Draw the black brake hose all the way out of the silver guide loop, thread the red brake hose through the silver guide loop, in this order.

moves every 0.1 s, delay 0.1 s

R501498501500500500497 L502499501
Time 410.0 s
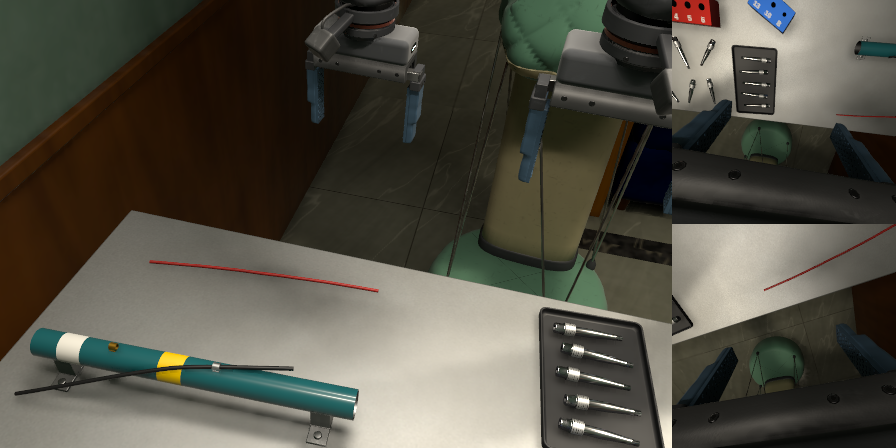C540 R509602414500600500407500537110e447564523 L558581356500600500407500537110e677553393

R500499498500502500500
R496502494500504500488
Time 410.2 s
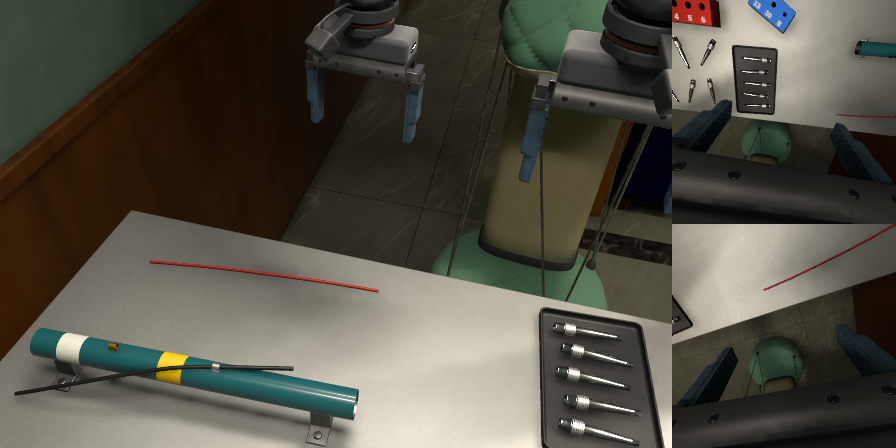C540 R509602414500600500407500537108e447564523 L558581356500600500407500537110e677553393

R491505488500507500500
R484508480500512500491
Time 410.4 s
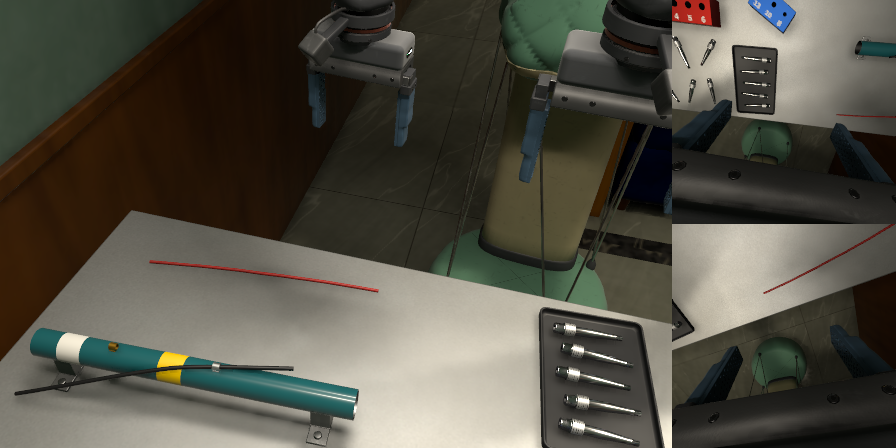C540 R508603412500600500409500541098e447564522 L558581356500600500407500537110e677553393

R480511475500515501500
R479512474500517501490
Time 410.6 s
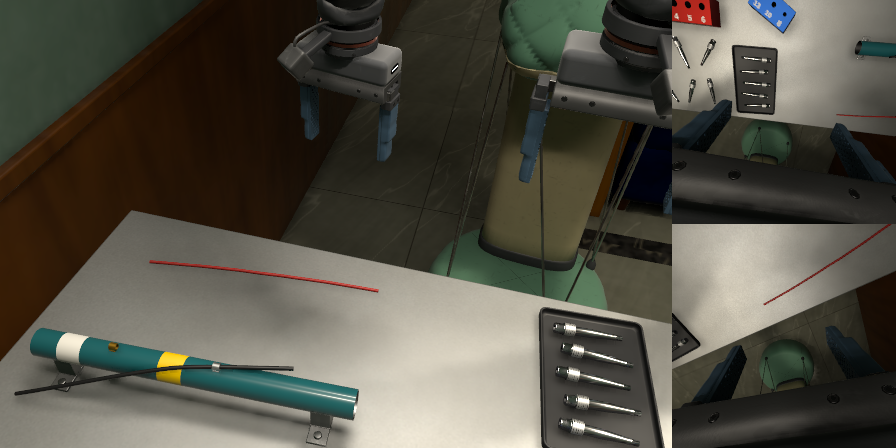C540 R504606407500600501414500550089e448565521 L558581356500600500407500537110e677553393

R478512473499517500500
R478513473499517500491
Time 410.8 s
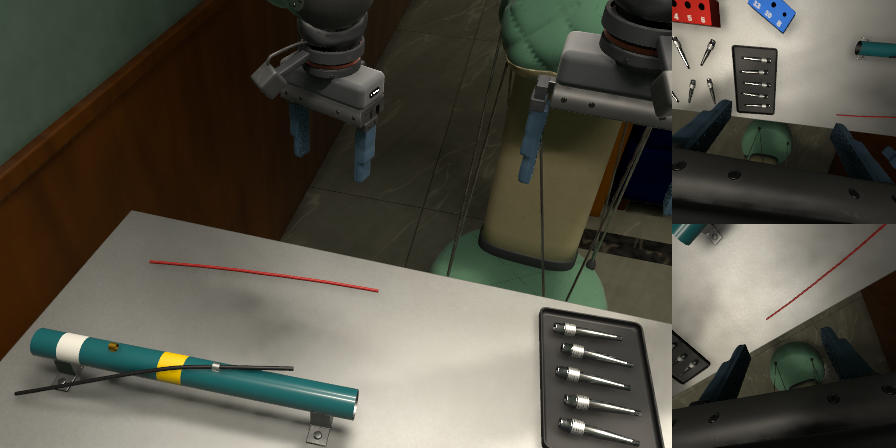C540 R497610400500600500423500563079e449567516 L558582356500600500407500537110e677553393

R478512473500517501500e510506478
R478512473500517501490e511505477
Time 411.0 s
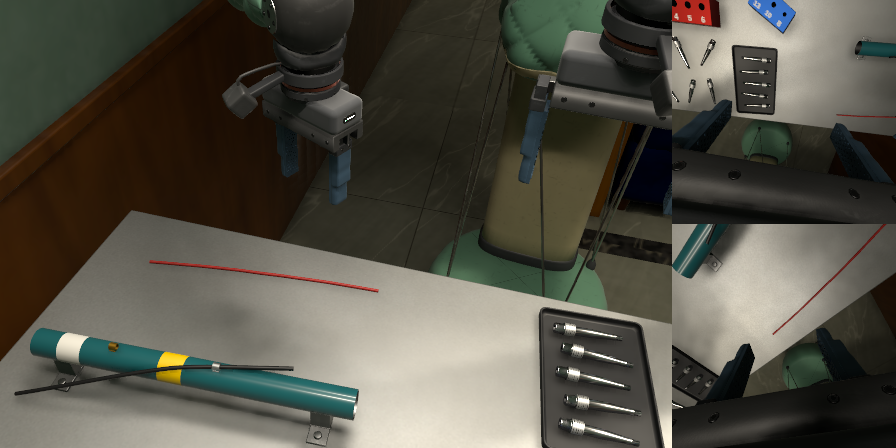C540 R493612395501600501429500571070e450568515 L558581356500600500407500537110e677553393

R478512472499517501500e512506476 L502498501
R478513473499517501491
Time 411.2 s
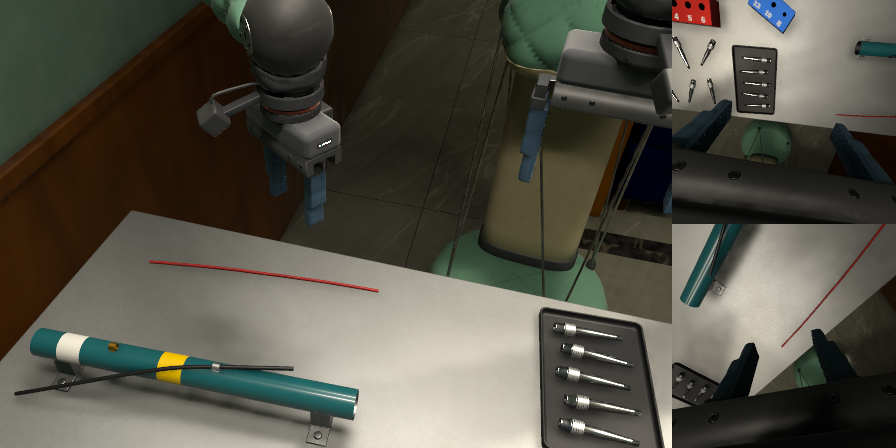C540 R488615389500600501439499579060e452568511 L558581356500600500407500537110e677553393

R478512472499518500500
R478512473499517500490 L501498501
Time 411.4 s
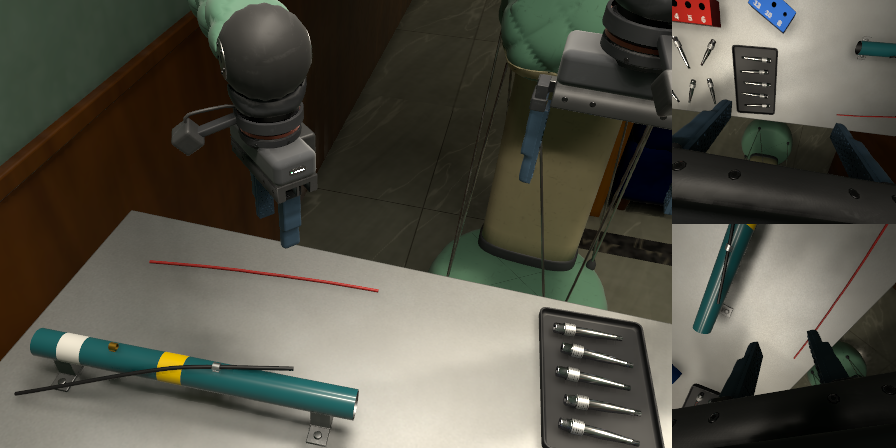C540 R483618383500600501450500586051e454569507 L558581356500600500407500537110e677553393

R477513473500517501500
R478512474500517501491
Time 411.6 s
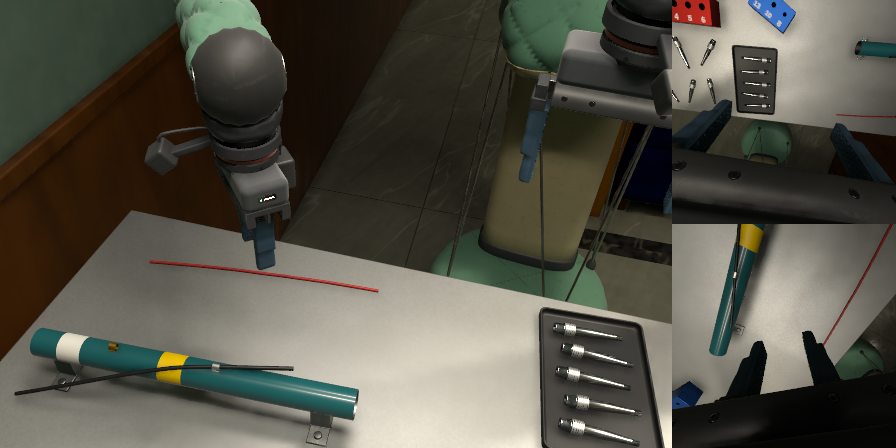C540 R478621376501600500462500592041e456570503 L558581356500600500407500537110e677553393

R479512473499517501500
R478513473499517501494
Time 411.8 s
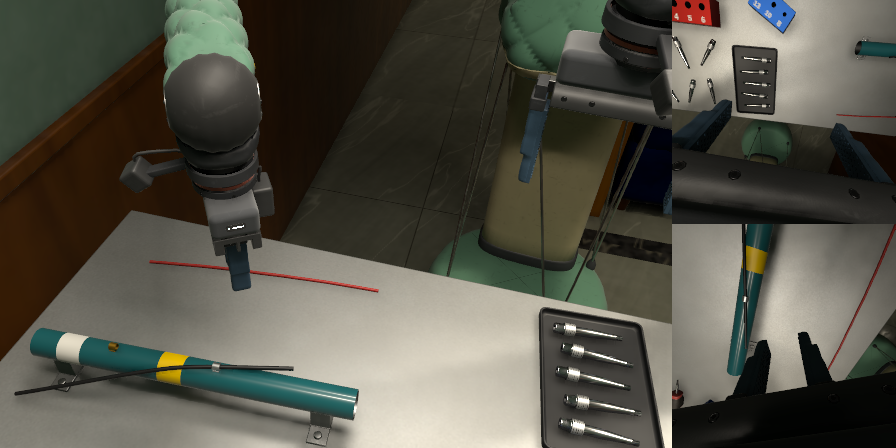C540 R473624370500600501474499597032e459571498 L558581356500600500407500537110e677553393

R480516476499515501500
R483518479499513500496
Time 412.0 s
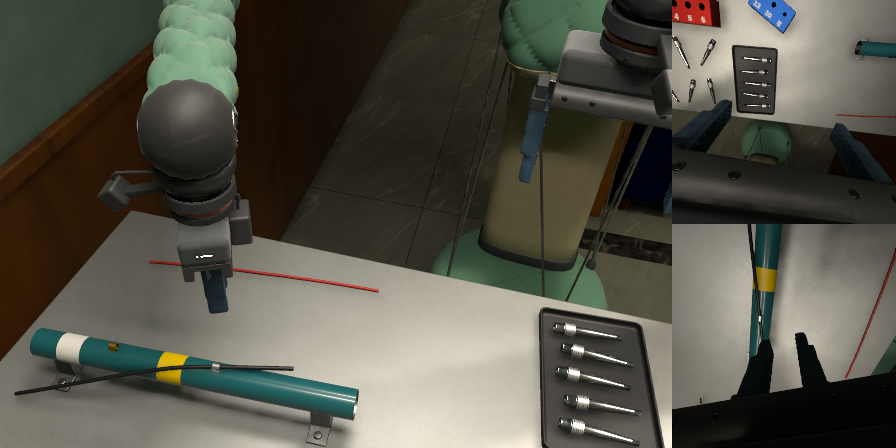C540 R468628364500600501487499599026e462573493 L558581356500600500407500537110e677553393

R487520484499510500500
R491524488500508501500
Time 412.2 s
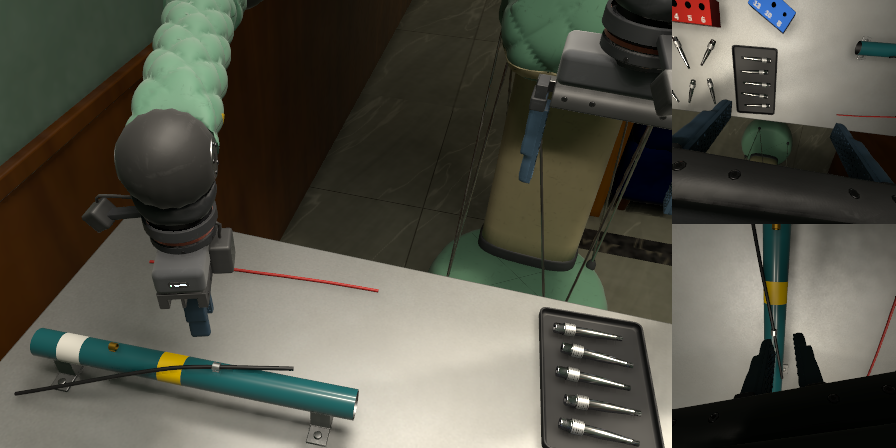C540 R463634359501600500497500600022e467576487 L558581356500600500407500537110e677553393

R495523493500505501500
R499515497
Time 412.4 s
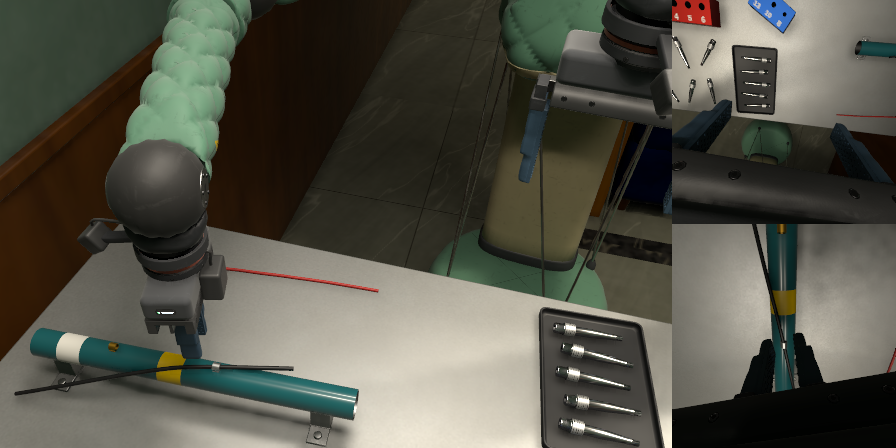C540 R462639357500600501501499600022e468578486 L558581356500600500407500537110e677553393

R501508500
R502502501
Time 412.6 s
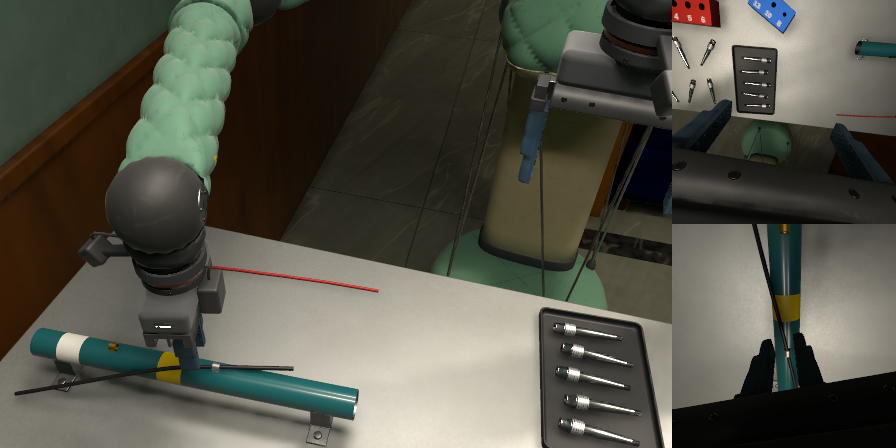C540 R461642357500600501502499600022e469579485 L558581356500600500407500537110e677553393

hold
hold
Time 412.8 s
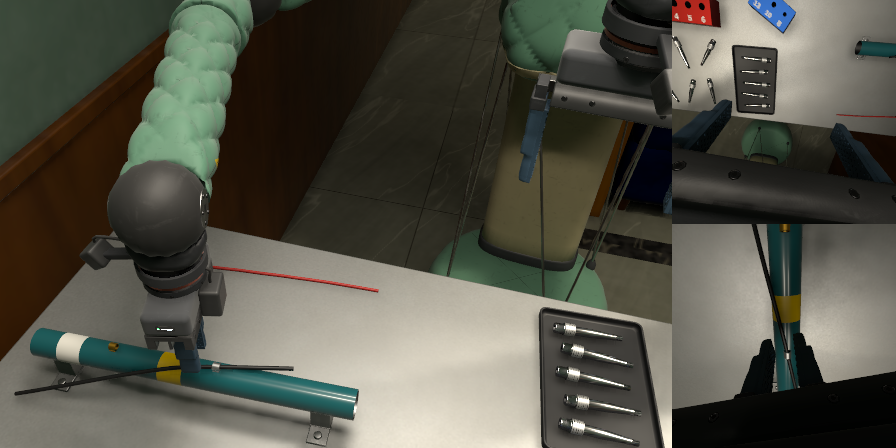C540 R461642357500600500502500600022e469580485 L558581356500600500407500537110e677553393

hold
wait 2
R502496502
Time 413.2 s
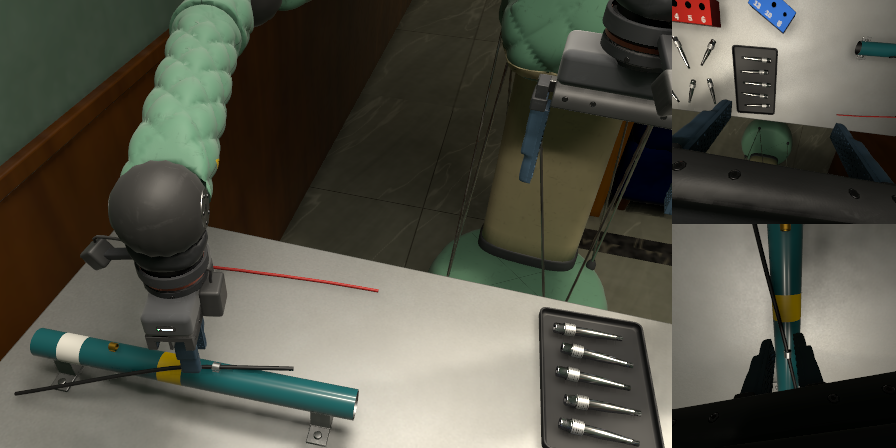C540 R461642357500600500502500600022e469580485 L558581356500600500407500537110e677553393

hold
hold
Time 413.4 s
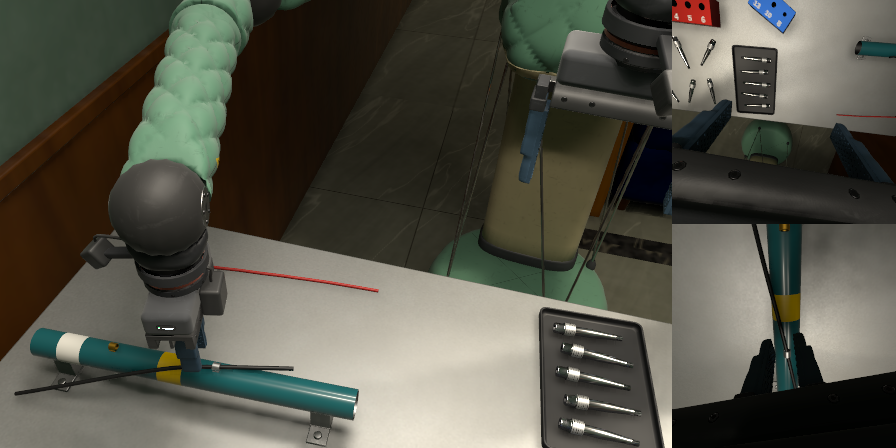C540 R461642357500600500502500600022e469580485 L558581356500600500407500537110e677553393

hold
R502500501
R502503501500501500500
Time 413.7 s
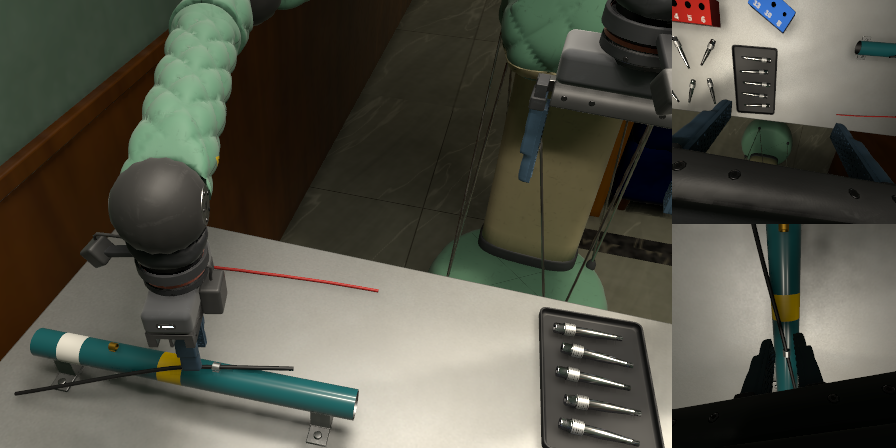C540 R461642357500600500502500600022e469580485 L558581356500600500407500537110e677553393

R502507500
R502509500
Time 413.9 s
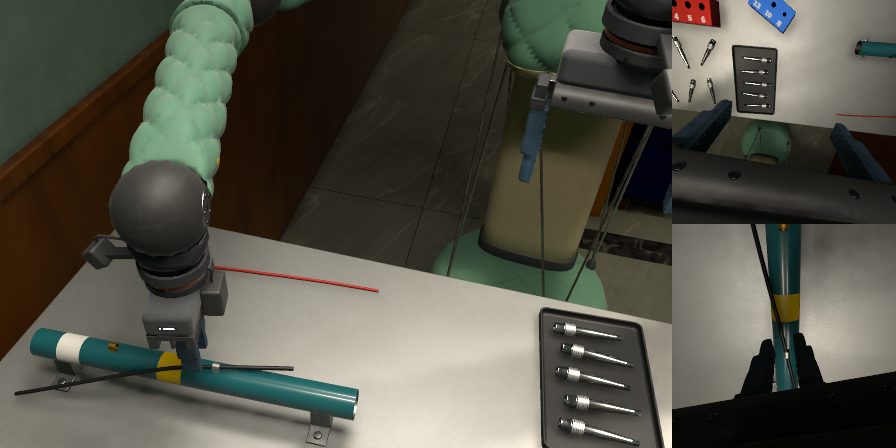C540 R462643357500600500502500600022e469580485 L558581356500600500407500537110e677553393

R501507500
R501504501
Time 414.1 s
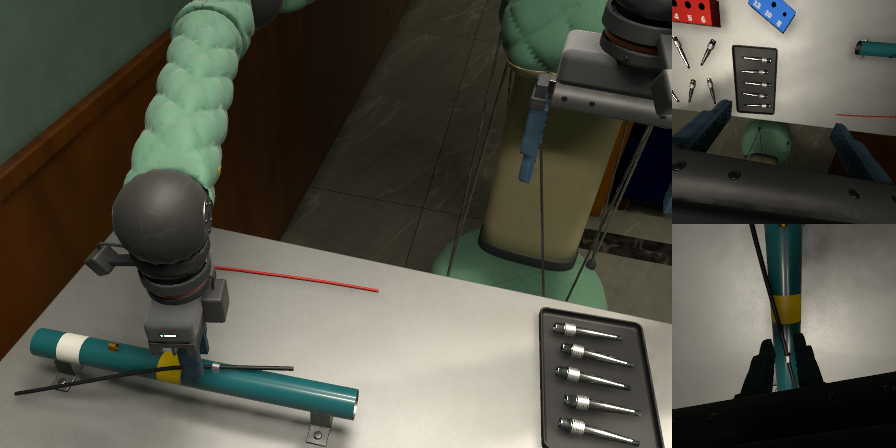C540 R462645357500600500503500600022e469582485 L558581356500600500407500537110e677553393

hold
R501499501
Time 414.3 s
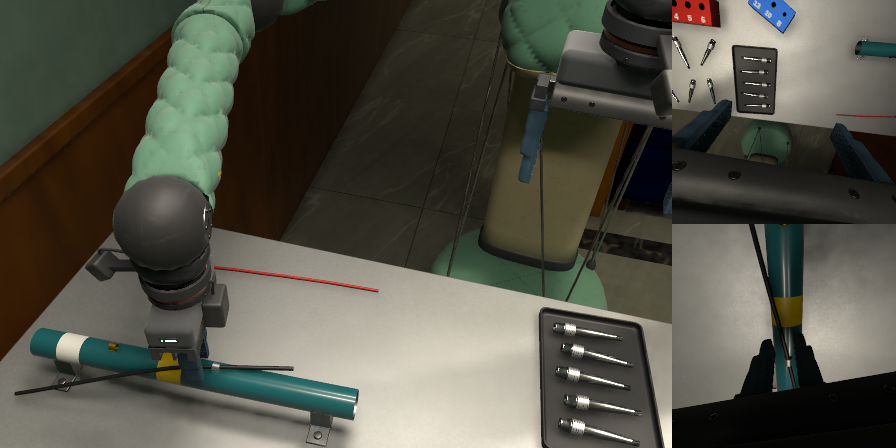C540 R462647357500600500503500600022e469582484 L558581356500600500407500537110e677553393

R501498501499500500478
hold
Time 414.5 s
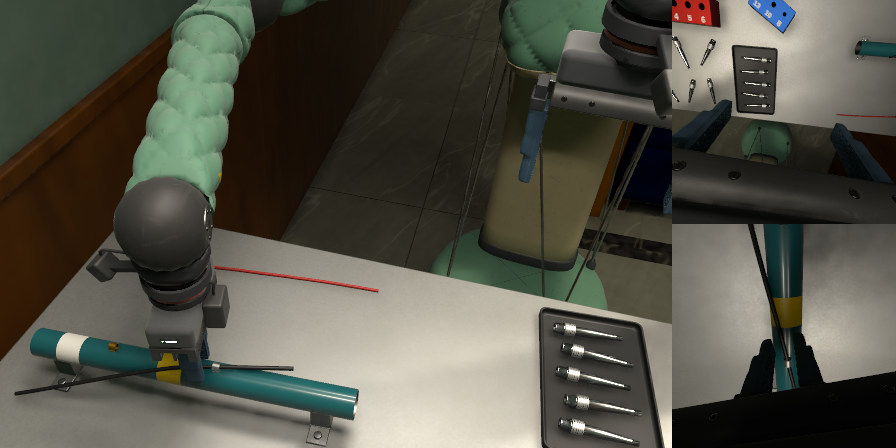C540 R462647357500600500503500600022e469582485 L558581356500600500407500537110e677553393

hold
hold
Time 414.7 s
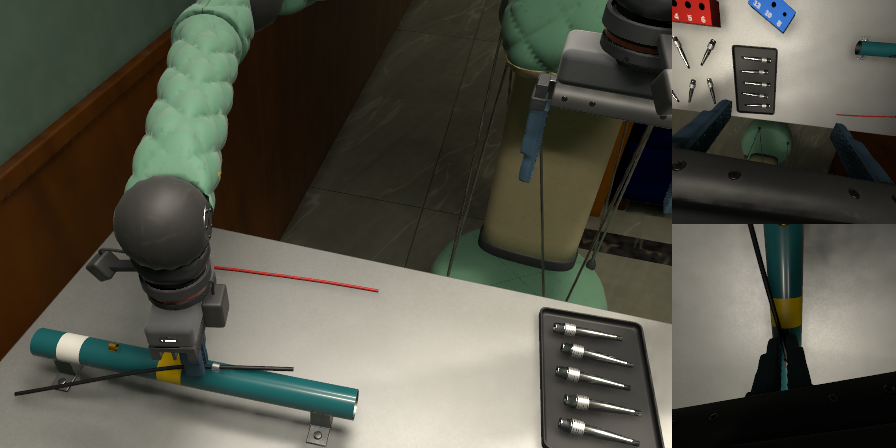C540 R462647357500600499503501600004e469582485 L558581356500600500407500537110e677553393

hold
R497498501
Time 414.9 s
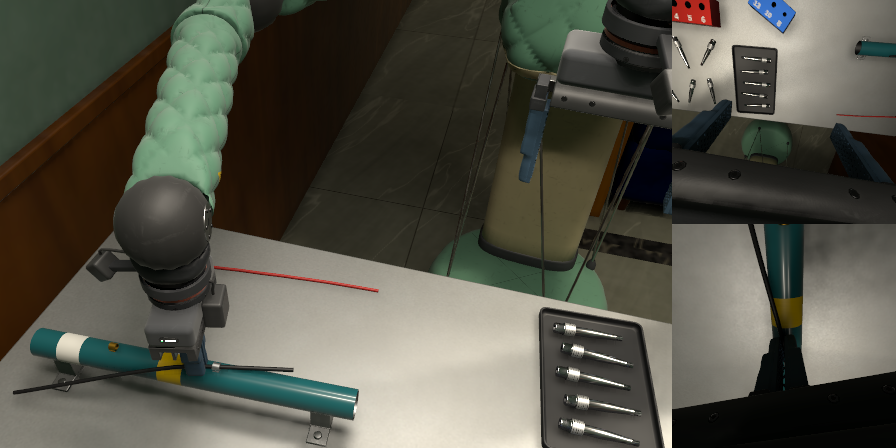C540 R462647357500600499503501600004e469582485 L558581356500600500407500537110e677553393

R491497502501501501500
R483495504501502501500
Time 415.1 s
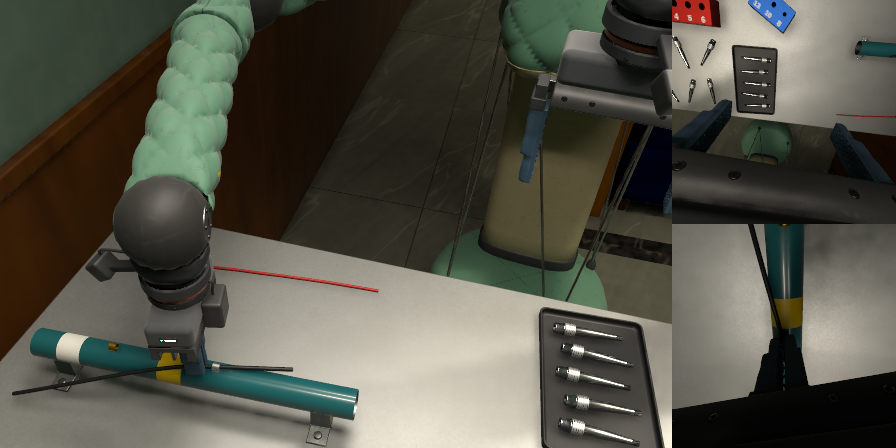C540 R461647357500600500503500600004e469582485 L558581356500600500407500537110e677553393

R476494504500502501500
R471493505499503501500
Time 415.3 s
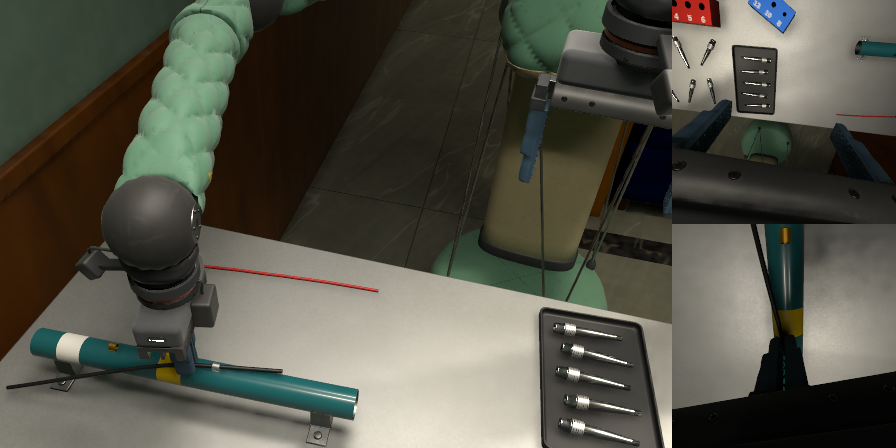C540 R456646357499600501505499600004e469582485 L558581356500600500407500537110e677553393

R470493505500503502500
R470492506500503502500
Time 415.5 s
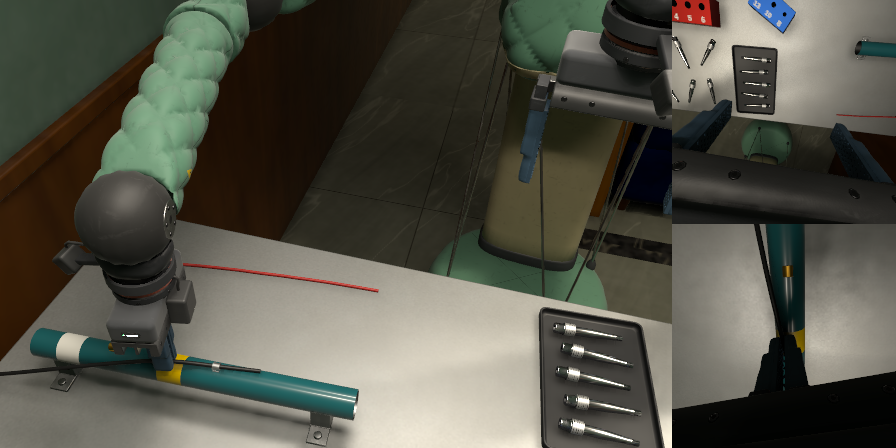C540 R449646358499600500507500600004e469581485 L558581356500600500407500537110e677553393

R472492505500503502500
R472488505
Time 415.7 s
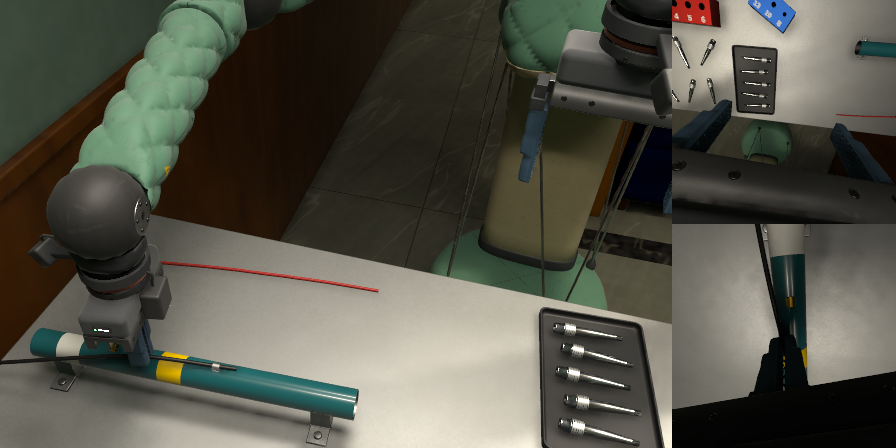C540 R442644359498600500509500600004e469581485 L558581356500600500407500537110e677553393

R477483504500502500500
R485475504
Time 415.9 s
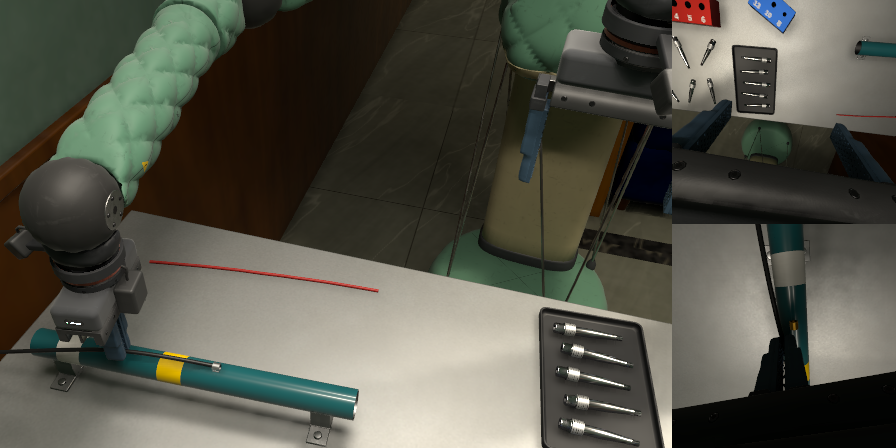C540 R437643360497600501510500600004e469580484 L558581356500600500407500537110e677553393

R494470503500500499500
R498474502499500498500
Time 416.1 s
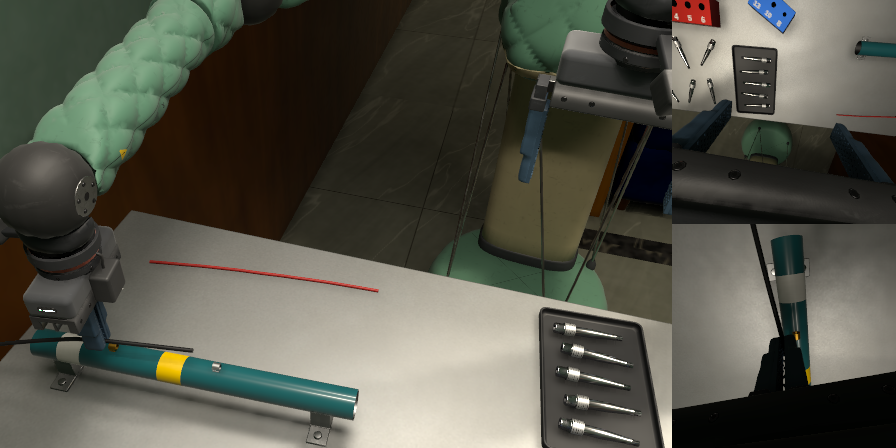C540 R433638360498600501511500599004e469578484 L558581356500600500407500537110e677553393

R500483502
hold
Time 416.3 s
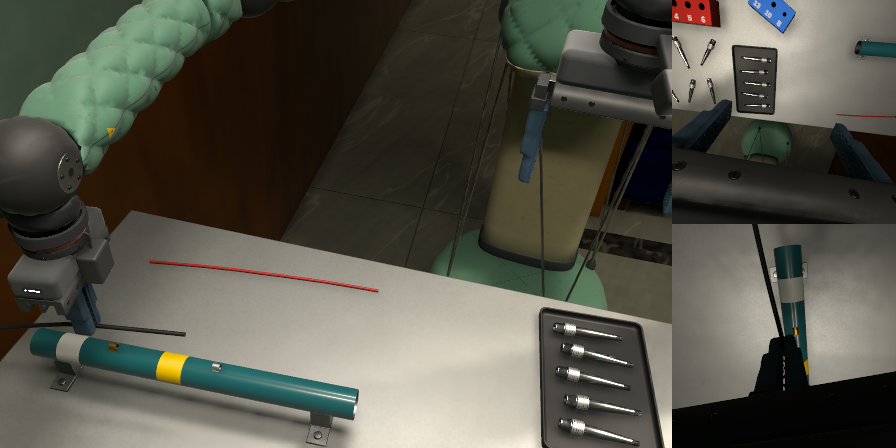C540 R432632360500600500511500599004e469575484 L558581356500600500407500537110e677553393

R502497501
hold
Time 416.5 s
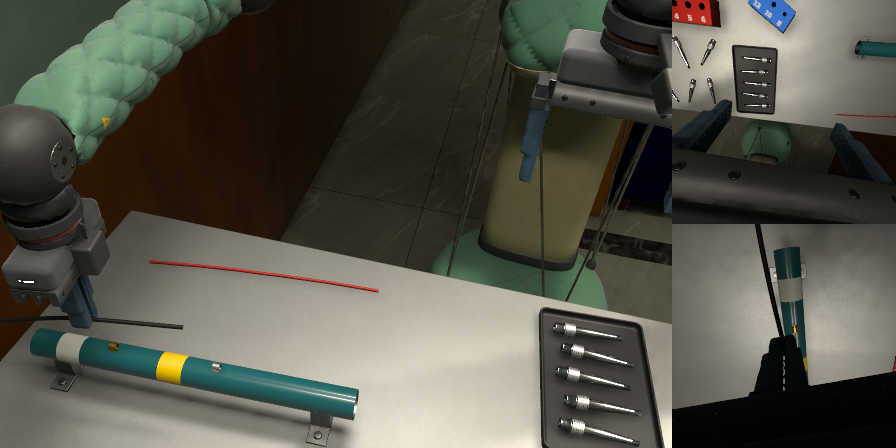C540 R432631361500600500511500599004e469575484 L558581356500600500407500537110e677553393

hold
R506497504
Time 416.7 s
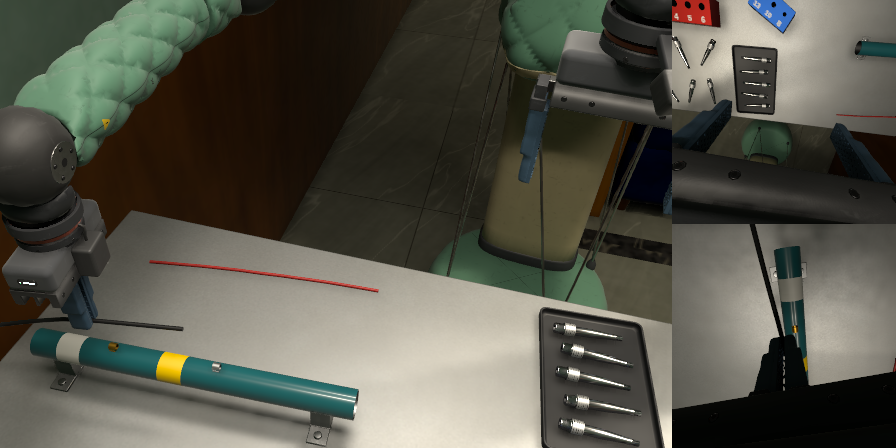C540 R432631360500600500511500599004e469575484 L558581356500600500407500537110e677553393

R511497507500501500500
R519498512
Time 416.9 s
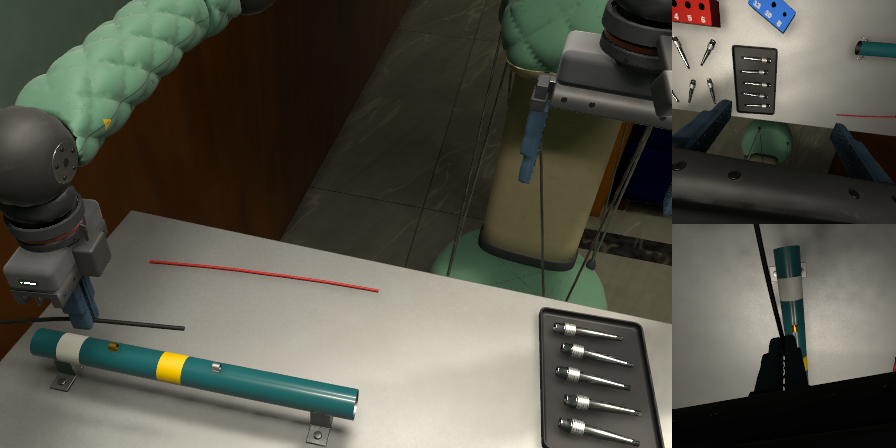C540 R433631361500600500512500599004e469575485 L558582356500600500407500537110e677553393

R528498517500502500500
R537498523500503499500e488502516 Le490504500
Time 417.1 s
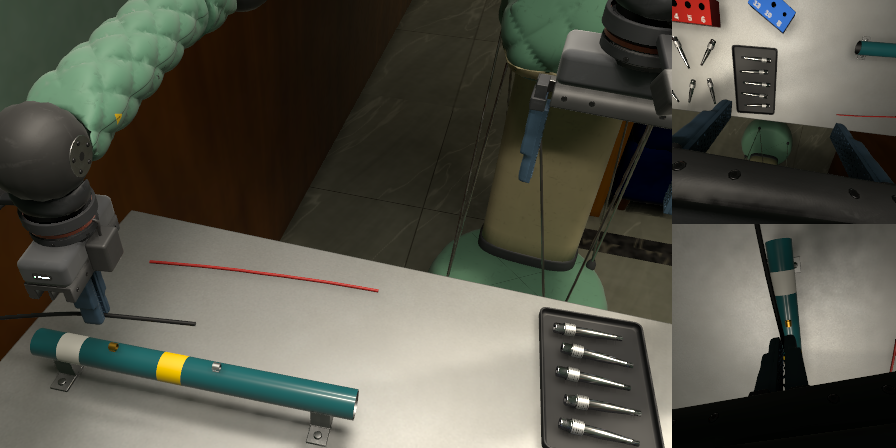C540 R436631363499600500512500599004e466575489 L558581356500600500407500537110e677553393

R543498526501503499500e488502517
R545497527501504499500
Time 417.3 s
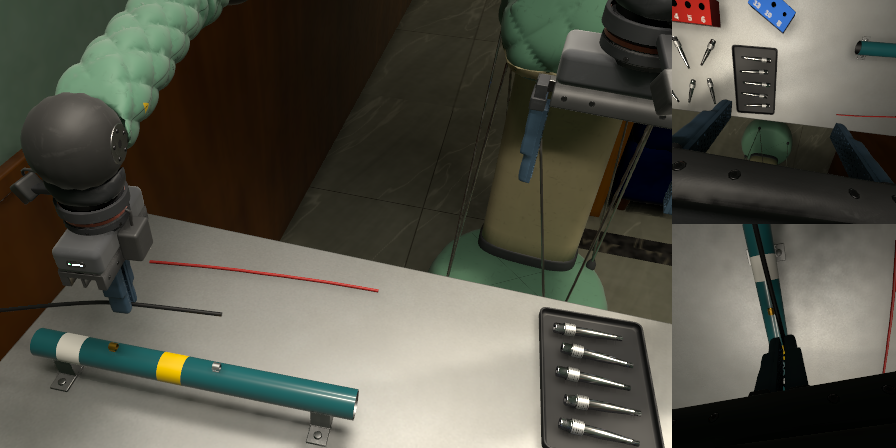C540 R444631368499600500515501599004e461574495 L558581356500600500407500537110e677553393

R547499527501504499500
R543506525500503499500
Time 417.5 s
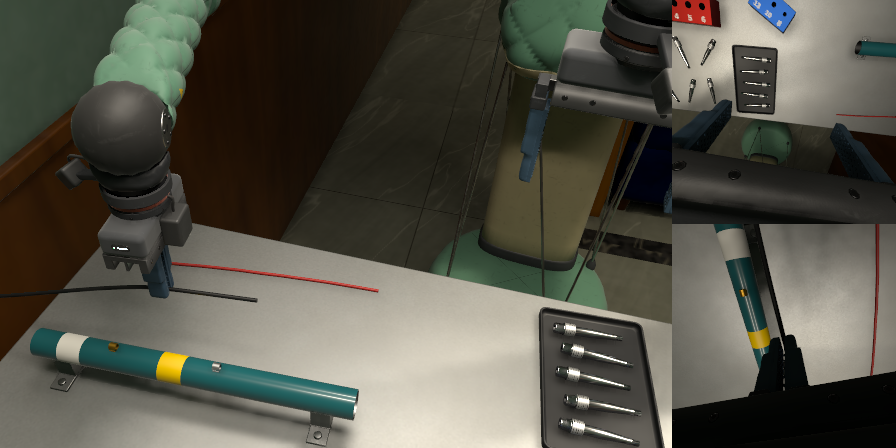C540 R453631373499600500517500599004e457574502 L558581356500600500407500537110e677553393

R539515523500503499500
R528527517
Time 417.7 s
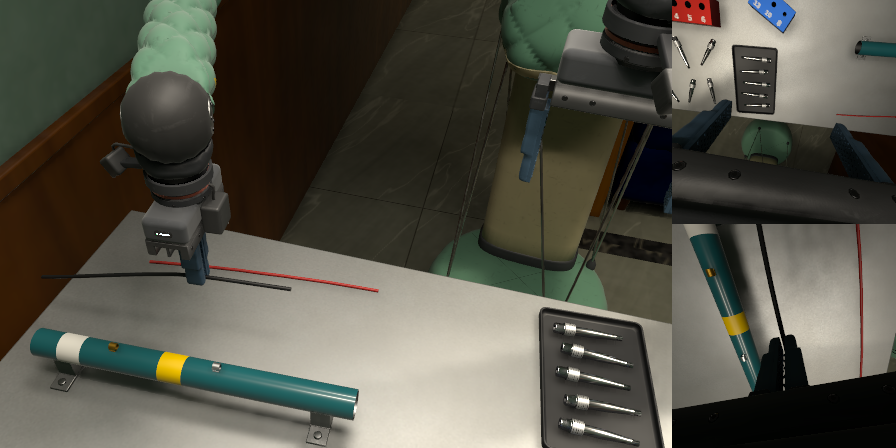C540 R463632379500600500520500598004e454575507 L558581356500600500407500537110e677553393

R516535510501501500500
R509541505
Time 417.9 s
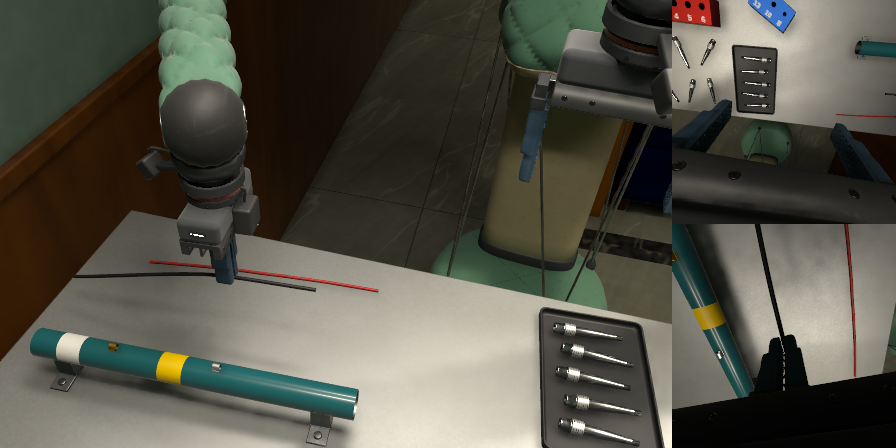C540 R469638383500600500521500598004e452578510 L558581356500600500407500537110e677553393

R504540501
R502538501
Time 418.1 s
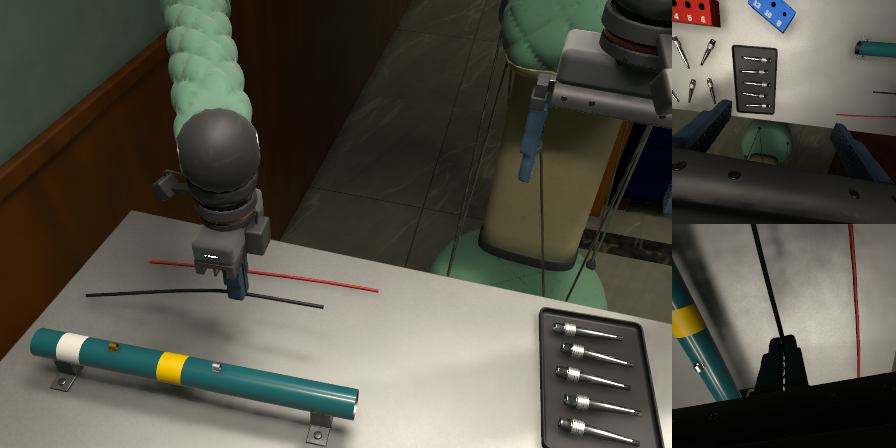C540 R471647384500600501522499598004e452582510 L558581356500600500407500537110e677553393

R502531501499500500500
R501521501e506511491
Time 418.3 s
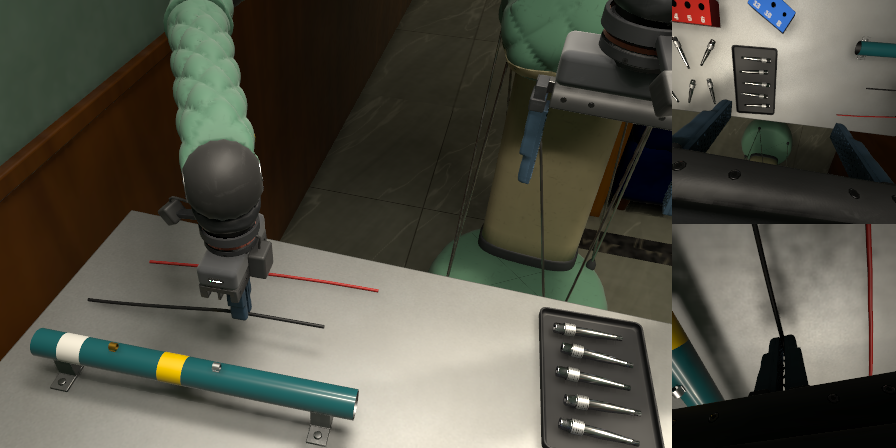C540 R471656384500600501522499598004e453586509 L558582356500600500407500537110e677553393

R501511501500500500518
R501504501
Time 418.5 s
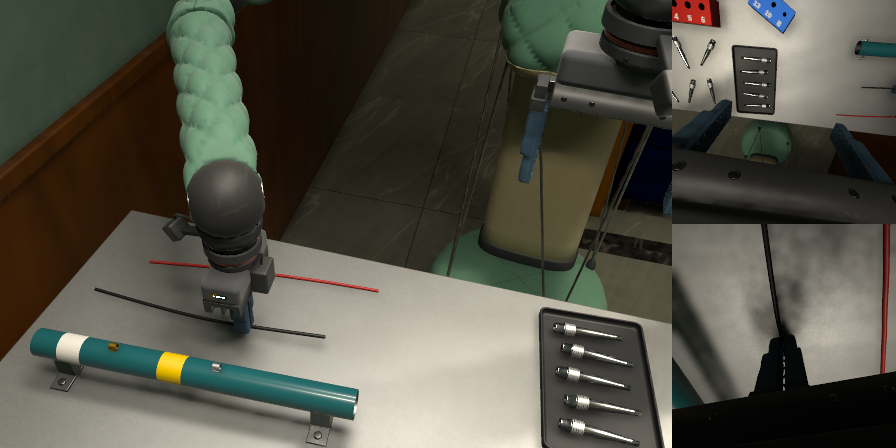C540 R471662384500600500522500598004e453587509 L558581356500600500407500537110e677553393

hold
hold
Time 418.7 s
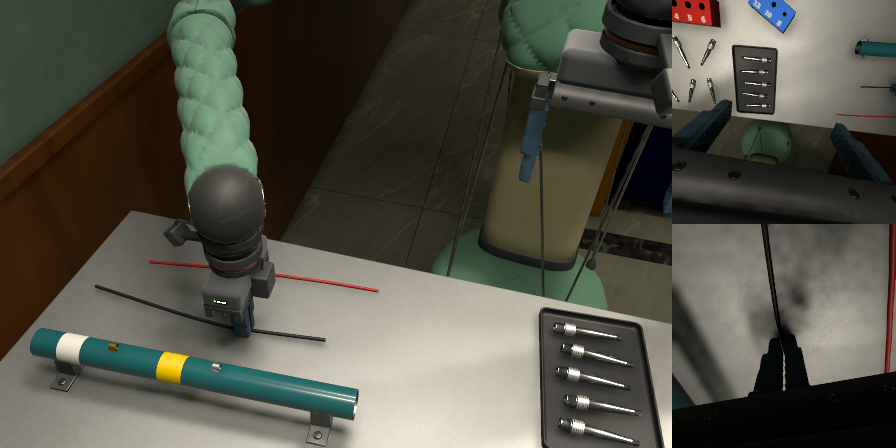C540 R471663384500600501522499598014e453588509 L558581356500600500407500537110e677553393

hold
hold
R501493501
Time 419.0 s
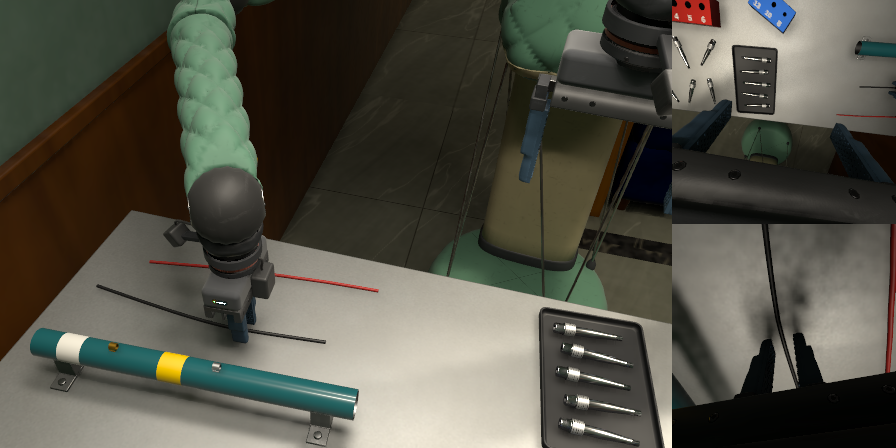C540 R471663384500600501522499598022e453588509 L558581356500600500407500537110e677553393

R502487502
R506478506
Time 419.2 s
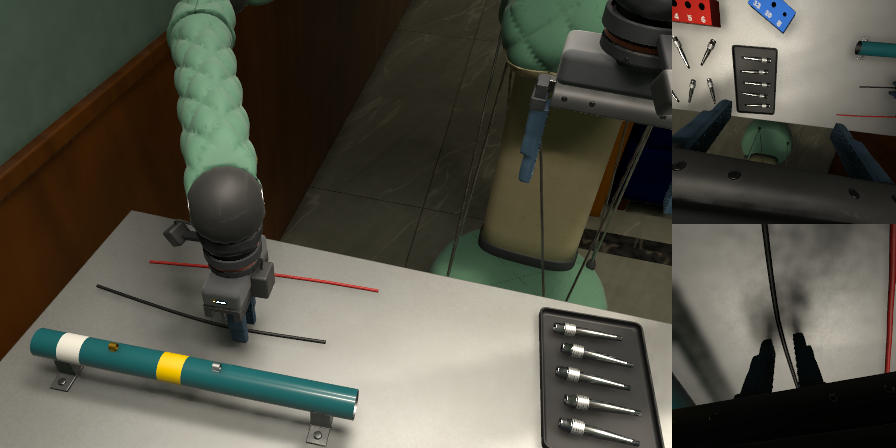C540 R471663384500600501522499598022e453587509 L558581356500600500407500537110e677553393

R511472512
R519479523
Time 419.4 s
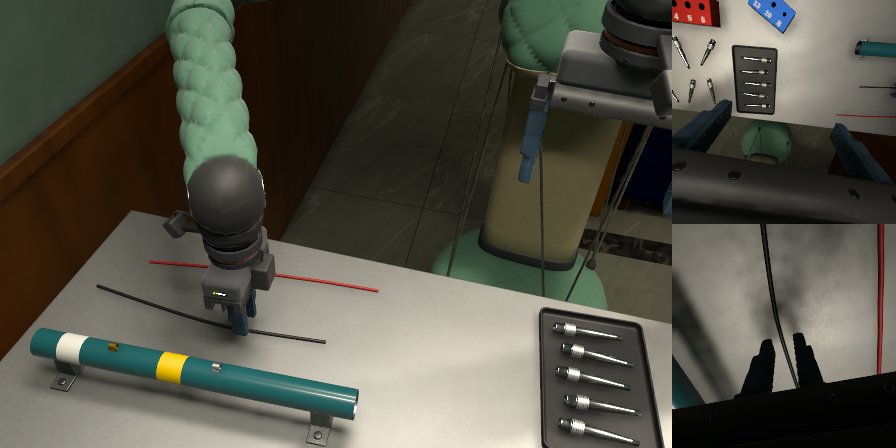C540 R471659385500600501522499598022e452586510 L558581356500600500407500537110e677553393

R527490533499499500500
R530496538
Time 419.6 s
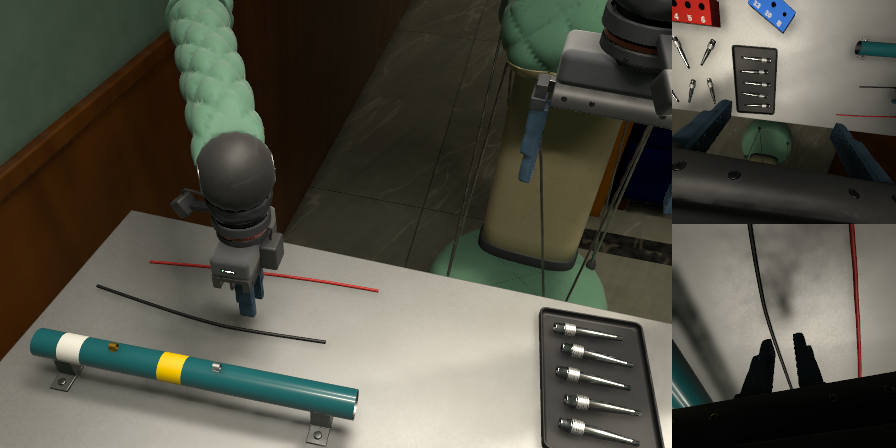C540 R475654389500600500522500598022e450584514 L558581356500600500407500537110e677553393

R530499538500499500500
R526506532
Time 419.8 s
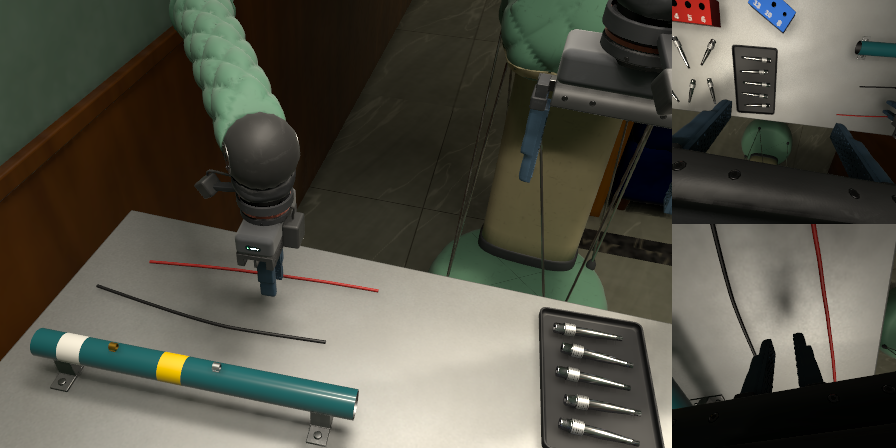C540 R483653400500600499521501598022e447584523 L558581356500600500407500537110e677553393

R521513524501499500500
R514514515e501507499
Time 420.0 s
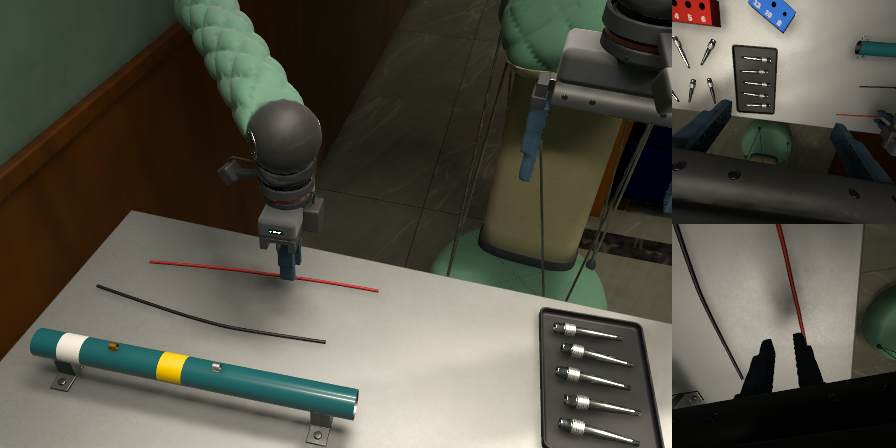C540 R488655406499600499520501598022e446585526 L558581356500600500407500537110e677553393

R507511506e502506496
R502505502e503505493
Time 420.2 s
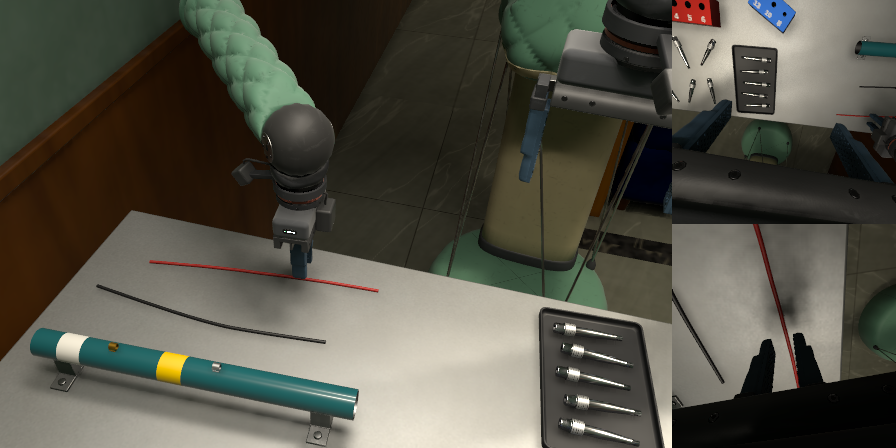C540 R490658408500600500520500598022e445586526 L558581356500600500407500537110e677553393

Re503505493
hold
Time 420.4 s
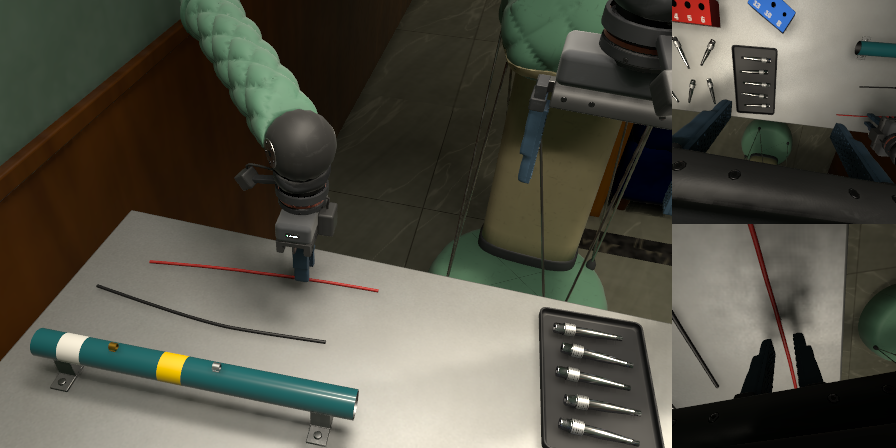C540 R490660409500600500520500598022e445586526 L558582356500600500407500537110e677553393

hold
R501500500
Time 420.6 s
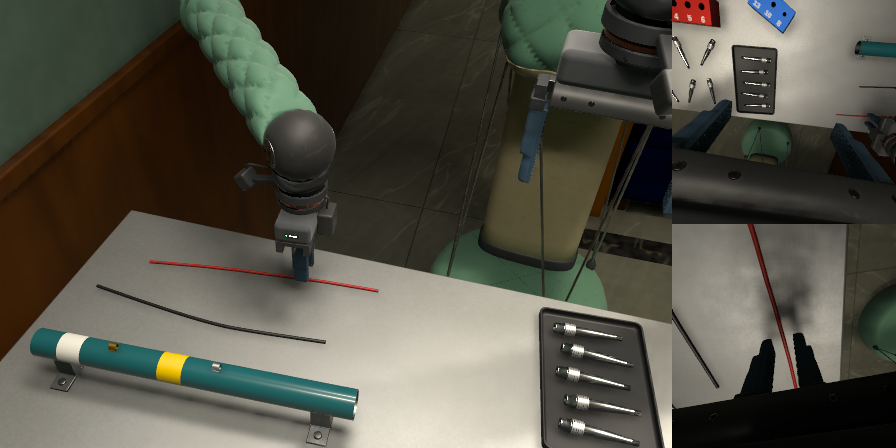C540 R490660409500600500520500598022e445586526 L558581356500600500407500537110e677553393

R501503500
R502506500
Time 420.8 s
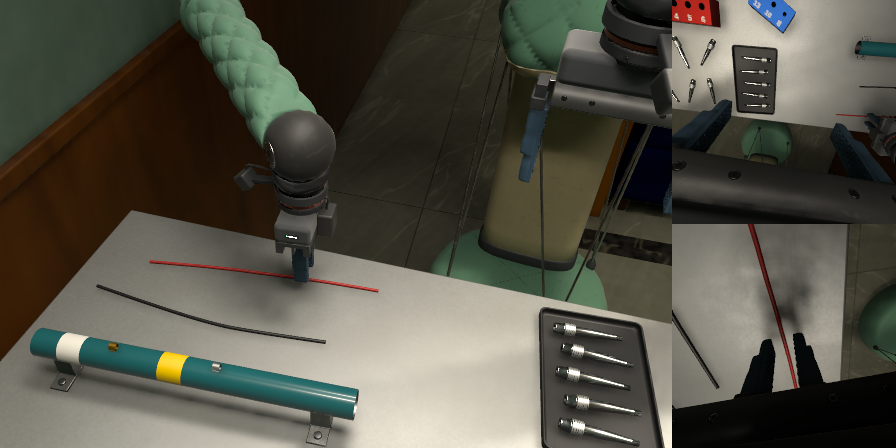C540 R490660408500600500520500598022e445586526 L558581356500600500407500537110e677553393

R502508501500499500500
R501506501
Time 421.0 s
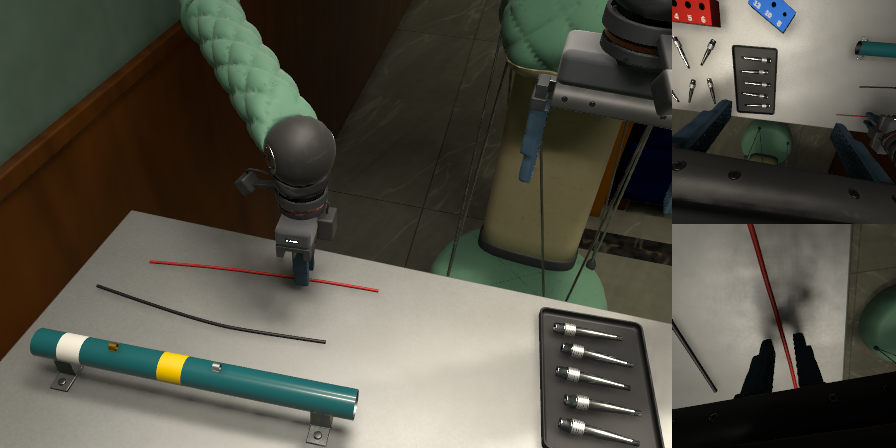C540 R490662408500600500519500598022e446587526 L558581356500600500407500537110e677553393

R501503500
R502500500
